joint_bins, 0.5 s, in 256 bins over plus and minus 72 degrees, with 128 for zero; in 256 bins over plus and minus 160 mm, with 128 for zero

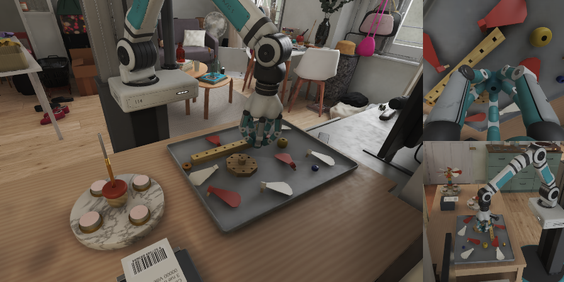R joints -19 26 100 0 54 27, 573 175 67, 0 0 -100, 99 -15 0, 26, tips 0 -21 146, 20 -7 146, 13 17 146, -13 17 146, -20 -6 147. Torso joints 580. Base. Camera 959 -258 431, -68 47 -56, 55 83 3

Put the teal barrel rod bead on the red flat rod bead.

142 114 130 128 139 146 19 128 128 128 128 128 128 128 128 128 128 128 128 128 128 128 128 128 128 128
